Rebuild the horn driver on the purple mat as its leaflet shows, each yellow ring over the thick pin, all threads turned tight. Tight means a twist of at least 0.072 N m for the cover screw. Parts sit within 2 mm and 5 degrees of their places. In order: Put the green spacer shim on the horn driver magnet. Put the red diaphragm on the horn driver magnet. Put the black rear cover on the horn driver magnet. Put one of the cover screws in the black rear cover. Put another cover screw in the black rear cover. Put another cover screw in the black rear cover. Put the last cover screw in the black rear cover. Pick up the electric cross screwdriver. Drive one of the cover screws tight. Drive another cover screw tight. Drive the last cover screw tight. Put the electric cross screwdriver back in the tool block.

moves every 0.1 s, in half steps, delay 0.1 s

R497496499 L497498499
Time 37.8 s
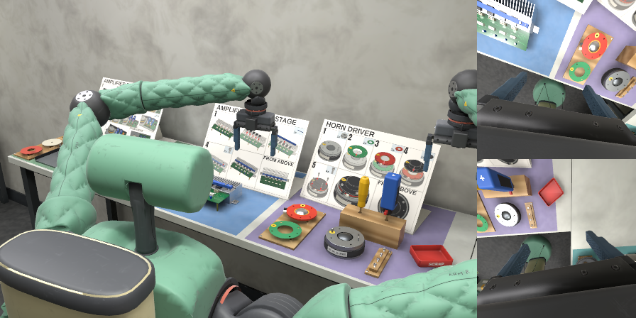C524 R633625514500600500592500460110e636601392 L513643592500600500592500460110e388605583

B500500494
B500500479
L498496497 B500500461
B500500450
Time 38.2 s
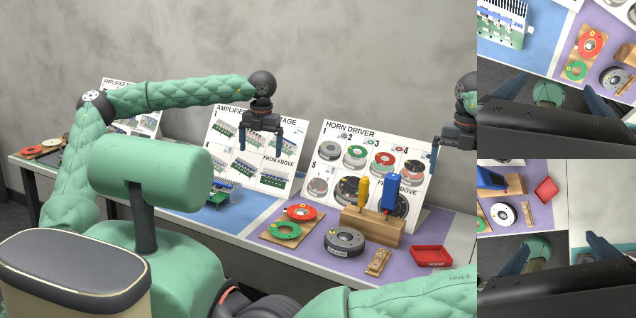C524 R636625507500600500590500457110e635601387 L520643590500600500590500456110e392605585

B500500445
B500500451
B500500465
hold
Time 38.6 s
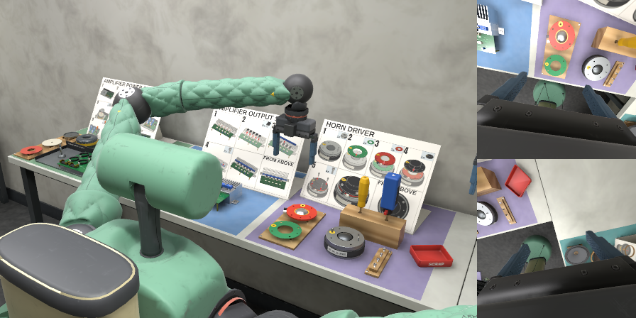C524 R648625478500600500583500444110e628601357 L545643577499600500582501443110e420605592

hold
hold
R498498497
hold
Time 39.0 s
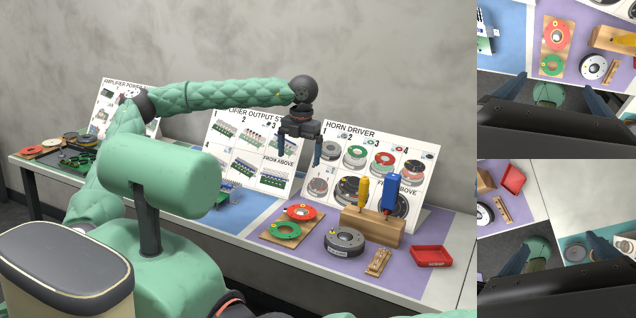C524 R648625477500600500582500443110e627601356 L546643577500600500582500443110e421605593

hold
hold
hold
hold
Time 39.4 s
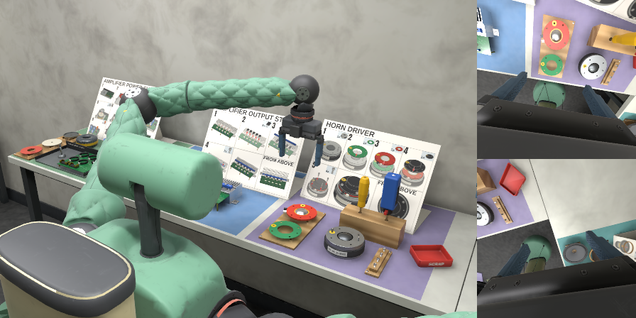C524 R648625477500600500582500443110e627601356 L546643576500600500582500443110e421605592

R497496499
hold
L493510497
L487530494
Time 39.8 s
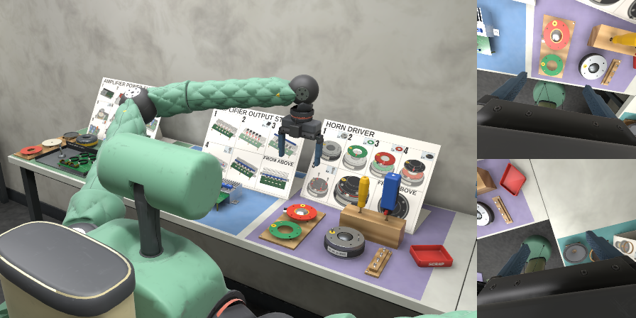C524 R648625477500600500582500443110e627601356 L546643576500600500582500443110e421605592

L482556490
L479576485500498500500
L477590481500496500500e492540514
L477596479e492540514
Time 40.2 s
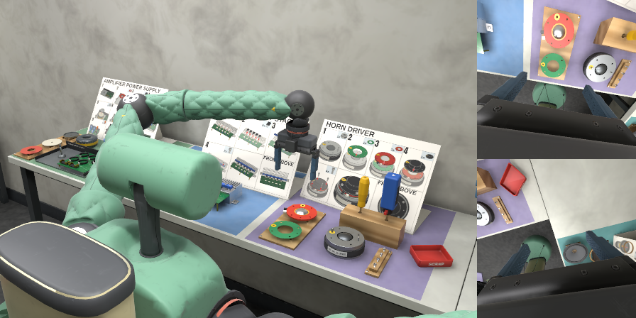C524 R648625477500600500582500443110e627601356 L543656574499600500582501443110e419611595

L481598481500496500500e495546515
L483600484500496500500e499550514
L485596491e499552514
L485590495499498498500e498548513
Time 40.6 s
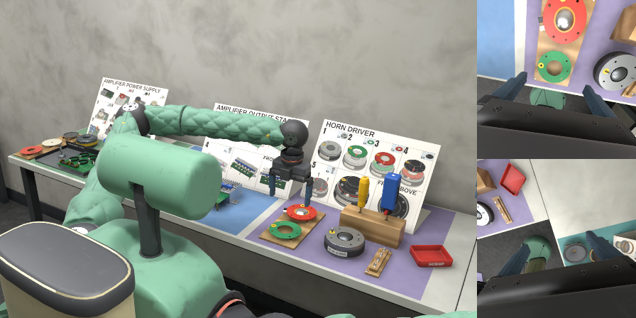C524 R648625477500600500582500443110e627602356 L539677571499600500584501446110e416619597

L487574498
L492552498
L496528498
hold
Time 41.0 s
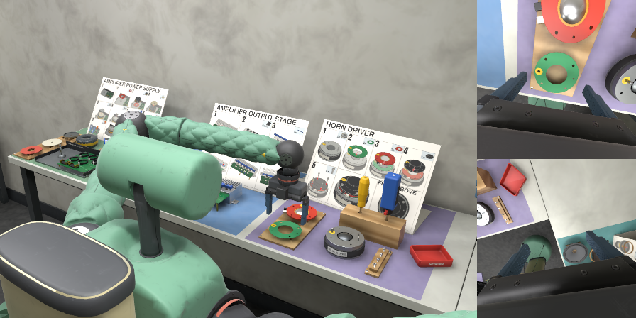C524 R648625477500600500582500443110e627602356 L537692570500600500584500446110e415627599

hold
hold
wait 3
L496496500
hold
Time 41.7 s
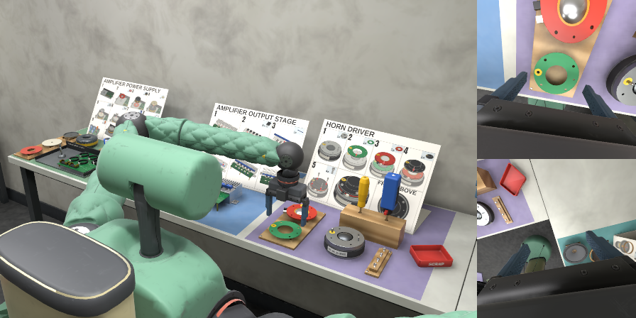C524 R648625477500600500582500443110e627602356 L537692570500600500584500446110e414627599

L496496498
hold
hold
L497518499
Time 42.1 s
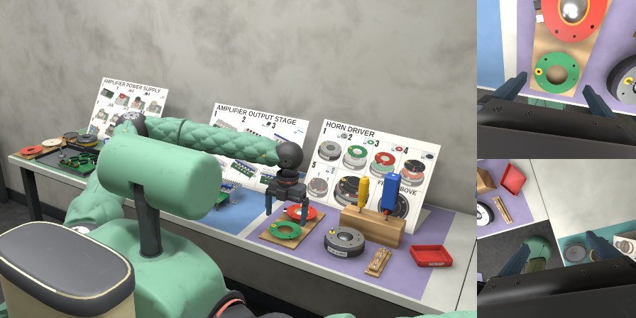C524 R648625477500600500582500443110e627602356 L537692570500600500584500446110e414627599

L499538498502500499500
L497546499
L497540499
L497524499e513512502
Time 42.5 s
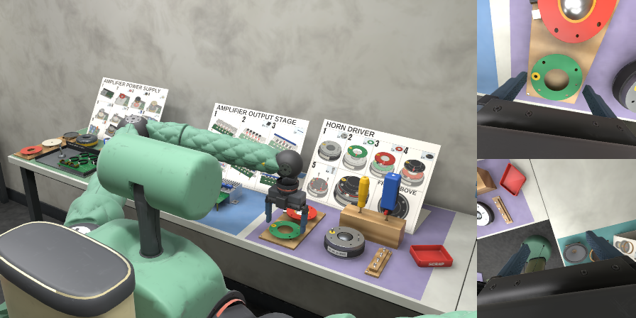C524 R648625477500600500582500443110e627602356 L537699570500600500584500446110e415630600

L499508498
hold
hold
L497496499500500500495
hold
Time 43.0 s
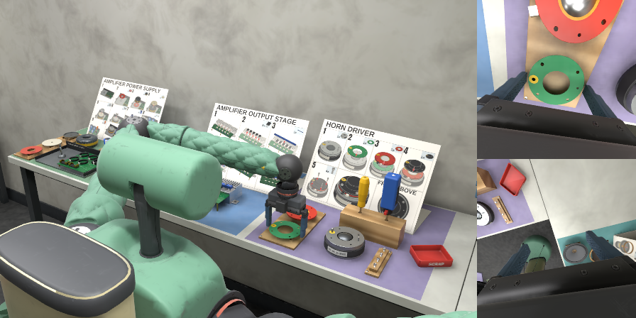C524 R648625477500600500582500443110e627602356 L537702570500600501584500446110e415631600

hold
L497498499500500500495
hold
L497498499500500500495
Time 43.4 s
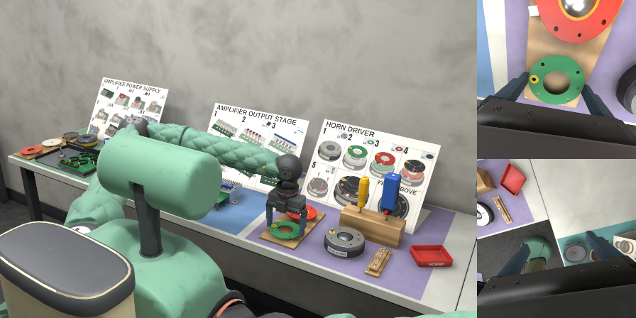C524 R648625477500600500582500443110e627602356 L537702570500600500584500446103e415631600

hold
L497498499500500500495
L498494501
L500476500
L503452498
L522428489
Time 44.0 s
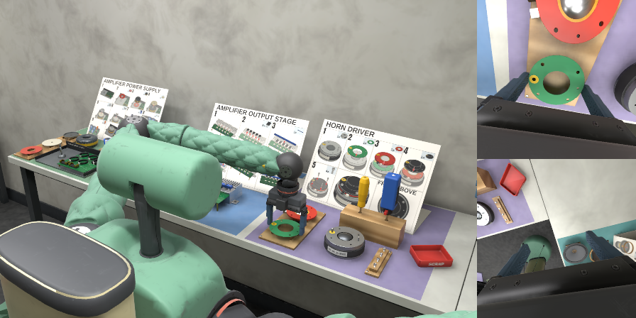C524 R648625477500600500582500443110e627602356 L538699570500600500584500446103e415630600

L543418483500502500500
L568420473e576460486
R497498499 L581432464500502500500e593466483
L589444457500504500500e602474479
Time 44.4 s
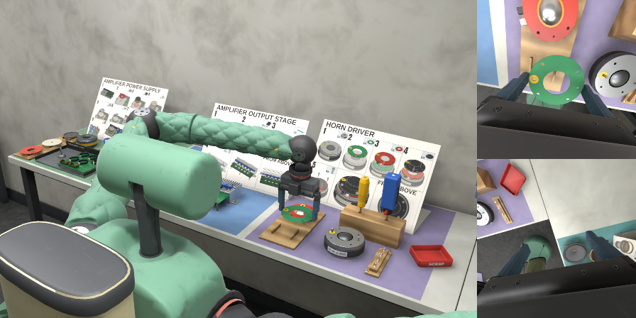C524 R648625477500600500582500443110e627602356 L548683566500600500584500445103e424623598

L591456454e606484477
L597470452e613492473
L597488455501502497500e612502471
L586514464e599516474
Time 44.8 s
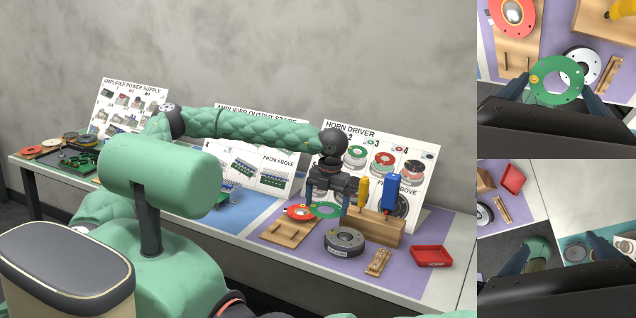C524 R648625477500600500582500443110e627601356 L571676555499600500583501444103e450617591

L569532474e581522479
L541542487
L513536494
L497522499
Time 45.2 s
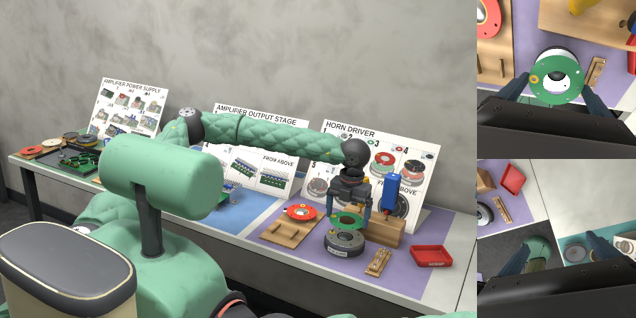C524 R648625477500600500582500443110e627601356 L581684552500600500582500443103e459621589

hold
hold
hold
hold
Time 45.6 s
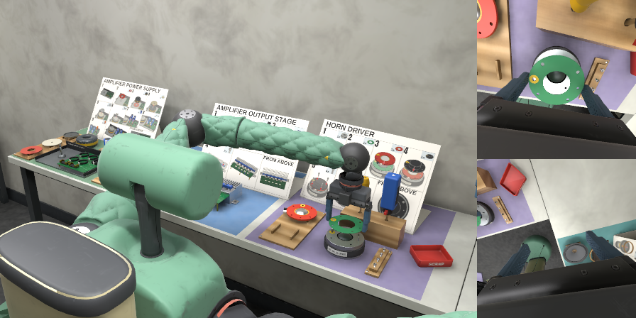C524 R648625477500600500582500443110e627601356 L581685551500600500582500443103e460621589

L498502501
L497506499
L497510499
L497510499
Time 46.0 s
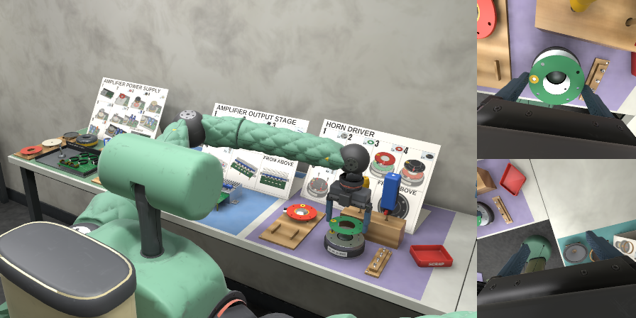C524 R648625477500600500582500443110e627601356 L581686551500600500582500443103e460622589

L497508499
L496508498
L496508498
L496510498
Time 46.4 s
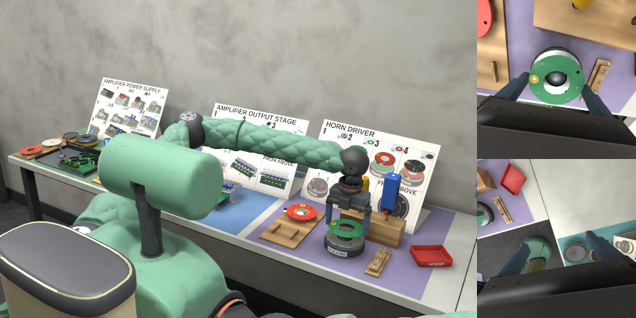C524 R648625477500600500582500443110e627601356 L581689551500600500582500443103e460624589

L497510499
L497508499
L497508499
L497508499
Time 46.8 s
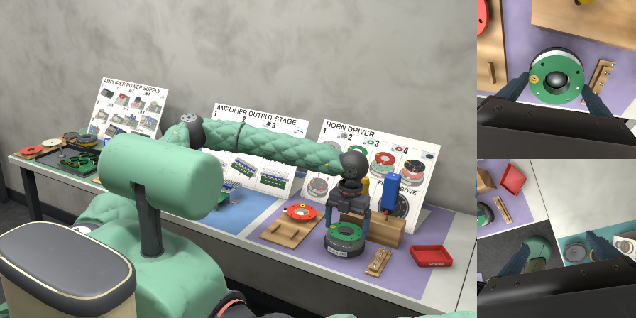C524 R648625477500600500582500443110e627601356 L581691551500600500582500443103e460625589

L497508499
L497508499
L497508499
L497508499
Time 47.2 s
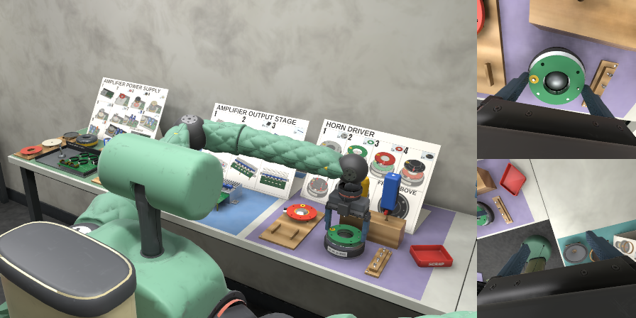C524 R648625477500600500582500443110e627601356 L581694551500600500582500443103e460626590

hold
hold
hold
L497496499500500500510
hold
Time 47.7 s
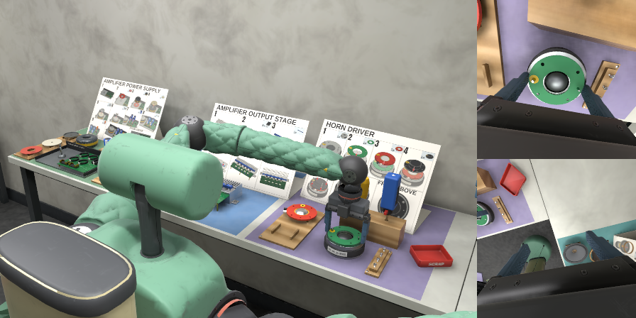C524 R648625477500600500582500443110e627601356 L581695551500600500582500443103e460627590

hold
hold
L497488499
L497470499
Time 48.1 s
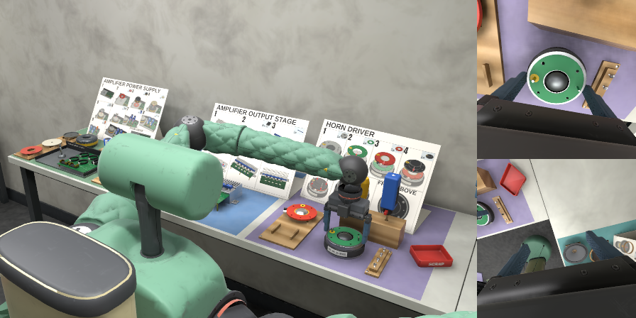C524 R648625477500600500582500443110e627601356 L581695551500600500582500443110e460627590

L496448505500502500500e503478493
L491430515500510500500
L477424535500518500500
L462442561500524500500
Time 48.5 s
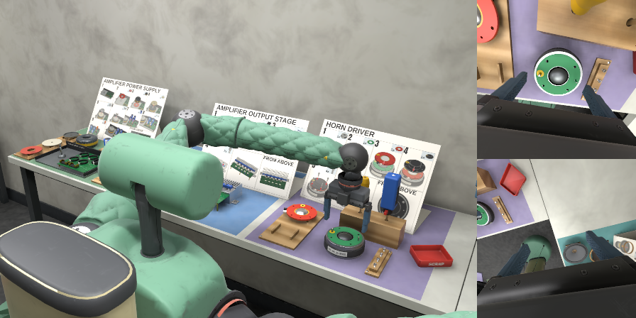C524 R648625477500600500582500443110e627601356 L580684553500600500580500440110e459622589

L451462581500528500500
L447482589500532500500
L442494589500532500500e449520520
L441504588500532500500e448520518
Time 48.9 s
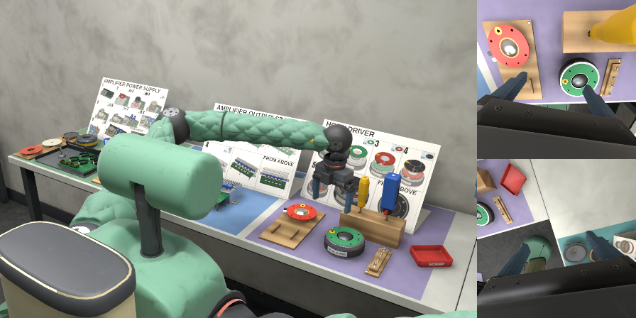C524 R648625477500600500582500443110e627601356 L569677572500600500563500423110e444622594

L438510587500530500500
L441522583500526500500
L447534577501518502500
L456550567501510502500
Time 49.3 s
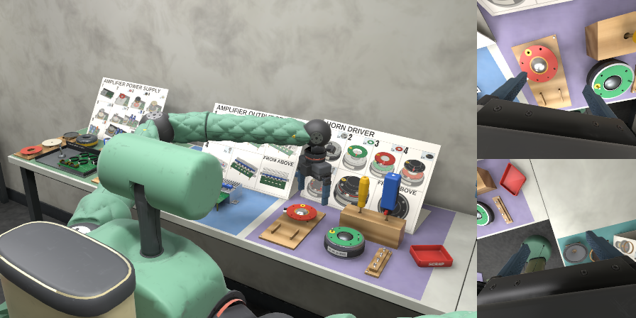C524 R648625477500600500582500443110e627601356 L559681588500600500549499413110e433626597

L470554547
L485548521e499528506
L494530506e508516502
L497512499
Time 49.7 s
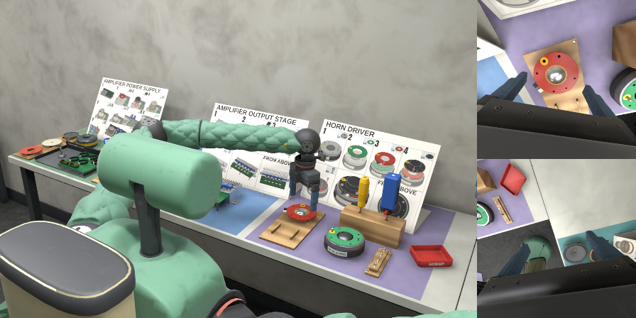C524 R648625477500600500582500443110e627602355 L554692597500600500546500411110e427632599

hold
hold
hold
L497514499
L497530499
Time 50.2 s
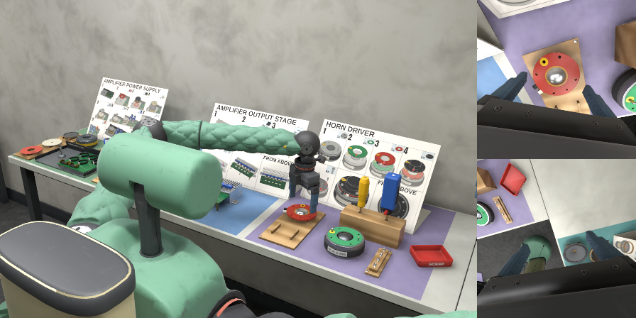C524 R648625477500600500582500443110e627601356 L554693596500600500546500411110e427632600

L497538499
L497534499
L497520499
hold
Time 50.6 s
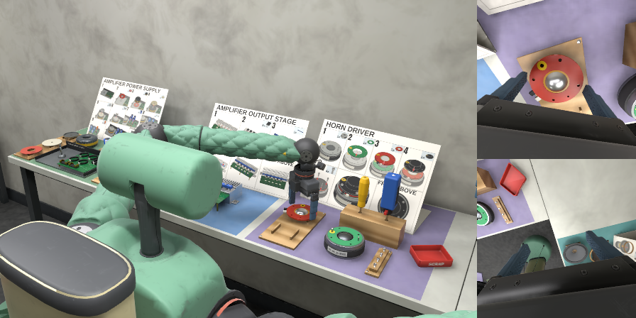C524 R648625477500600500582500443110e627601356 L554701596500600500546500411110e427637600

hold
L497496499499500498492
hold
L497498499500500500492
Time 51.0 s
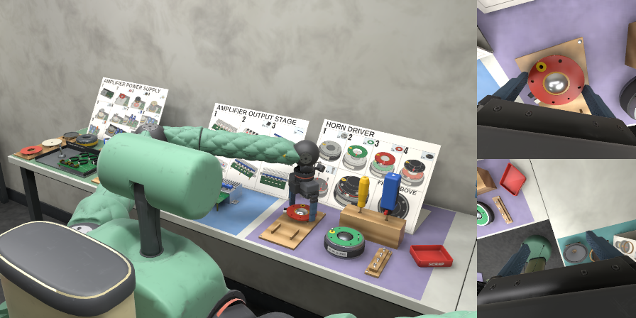C524 R648625477500600500582500443110e627602355 L554701596500600500546500411103e427637600

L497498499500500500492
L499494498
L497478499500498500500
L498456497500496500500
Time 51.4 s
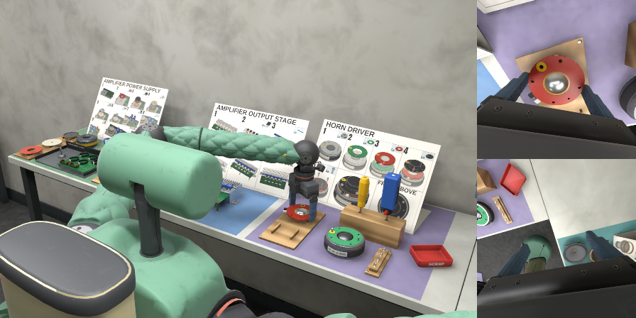C524 R648625477500600500582500443110e627601356 L554700596500600500546500411103e427637600

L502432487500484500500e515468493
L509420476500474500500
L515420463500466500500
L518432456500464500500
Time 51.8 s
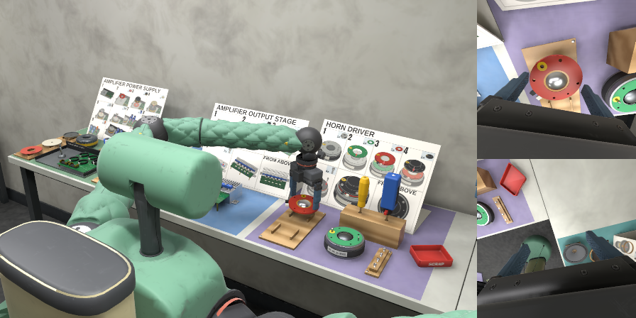C524 R648625477500600500582500443110e627601355 L556685592500600500561500420103e429628599

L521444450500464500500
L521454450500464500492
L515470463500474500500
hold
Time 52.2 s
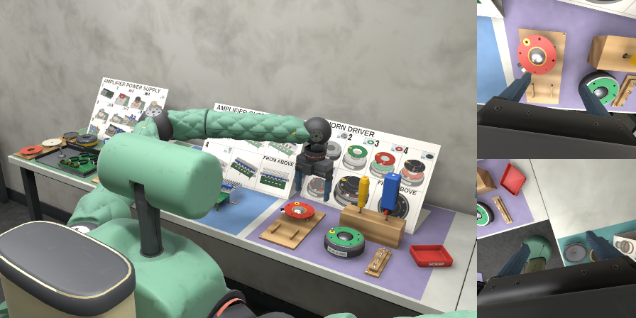C524 R648625477500600500582500443110e627601356 L560676582500600500578500437088e434622596

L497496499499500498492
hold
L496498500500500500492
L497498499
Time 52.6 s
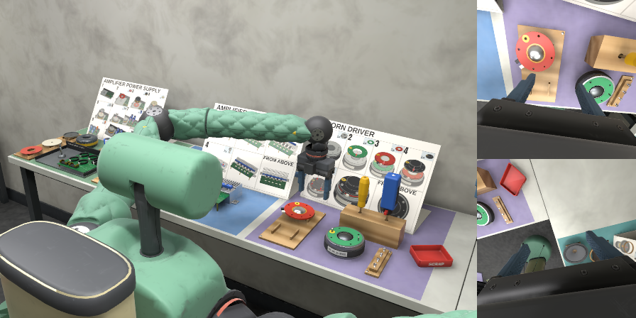C524 R648625477500600500582500443110e627601356 L560676583500600500578500437072e434622596

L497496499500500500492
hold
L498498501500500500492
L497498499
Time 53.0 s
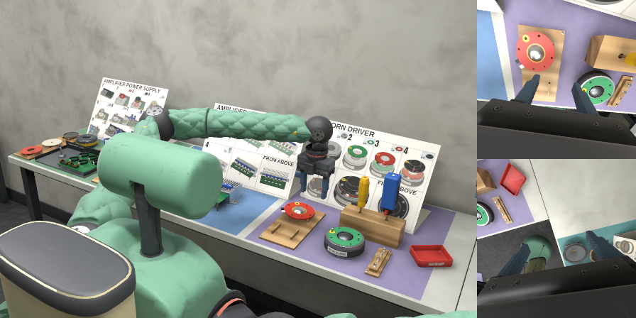C524 R648625477500600500582500443110e627601356 L560676582500600500578500437056e434622596

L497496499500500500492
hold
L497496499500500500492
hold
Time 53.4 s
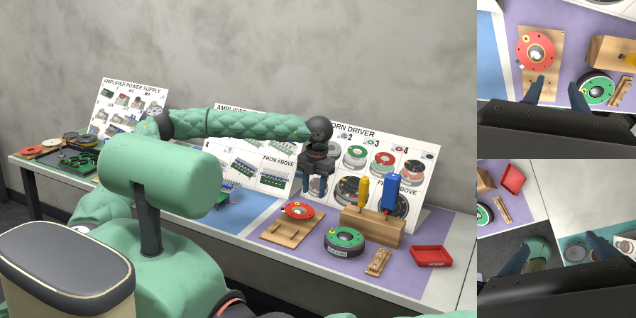C524 R648625477500600500582500443110e627601356 L560676583500600500578500437040e434622596

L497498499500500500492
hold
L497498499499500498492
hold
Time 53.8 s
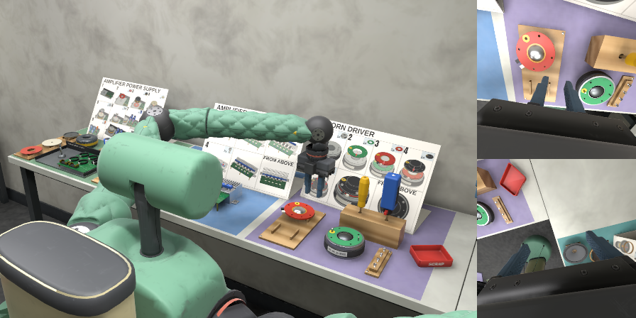C524 R648625477500600500582500443110e627601356 L560676583500600500578500437024e434622596

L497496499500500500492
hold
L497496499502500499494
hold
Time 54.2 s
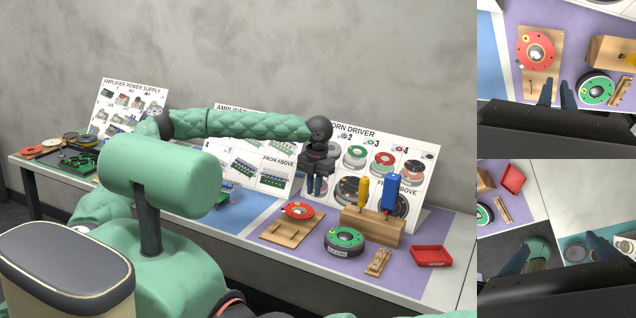C524 R648625477500600500582500443110e627601356 L560676582500600500578500437009e434622596

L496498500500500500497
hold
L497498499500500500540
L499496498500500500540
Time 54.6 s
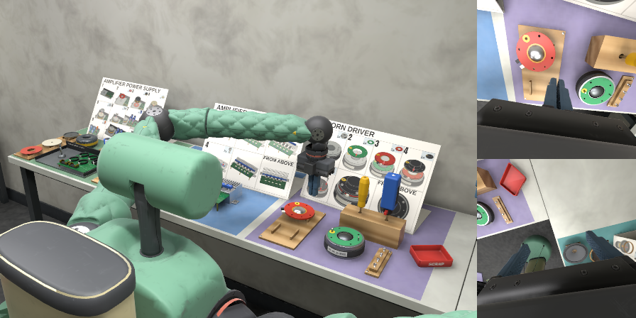C524 R648625477500600500582500443110e627601356 L560676583500600500578500437004e434622596

L497496499500500500540
L497496499500500500540
L497498499500500500540
L497498499500500500540
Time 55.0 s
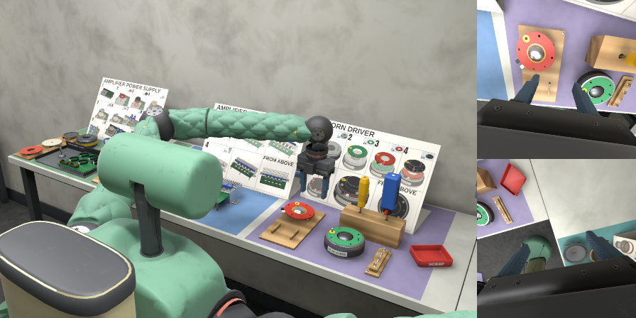C524 R648625477500600500582500443110e627601356 L560676583500600500578500437076e434622596

L497498499500500500526
hold
L495496503
L487496517
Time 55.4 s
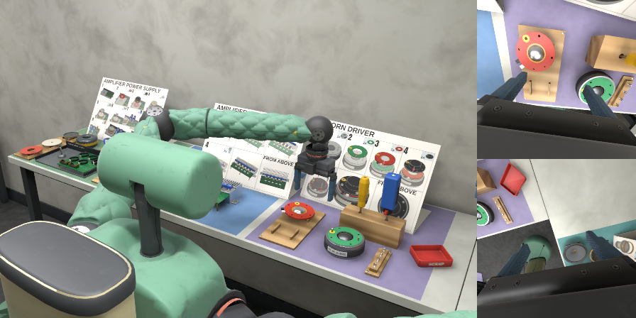C524 R648625477500600500582500443110e627601356 L560676583500600500578500437110e434622596

L477498535
L465512554
L461528559
L466548551
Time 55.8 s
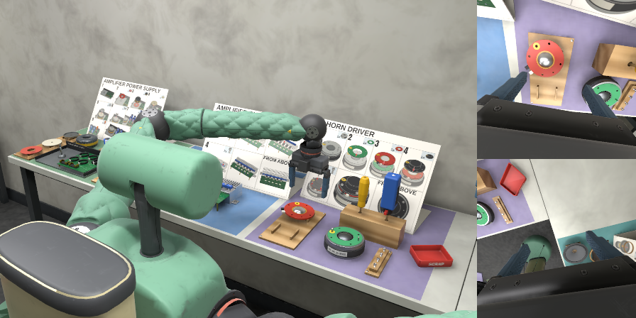C524 R648625477500600500582500443110e627601356 L555678591500600500578500437110e430624597

L478558532e491532508
L489550516
L496534505
hold
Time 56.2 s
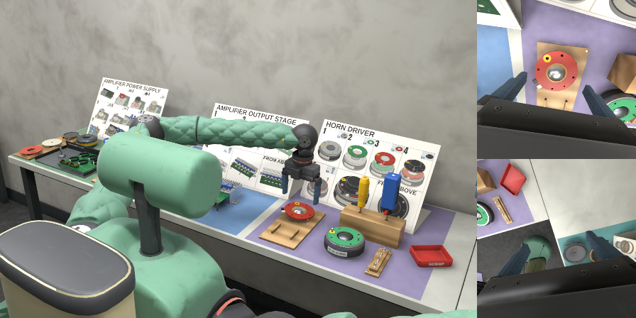C524 R648625477500600500582500443110e628601355 L552688597500600500578500437110e425629599

L497504499
hold
hold
L497502499504498502500
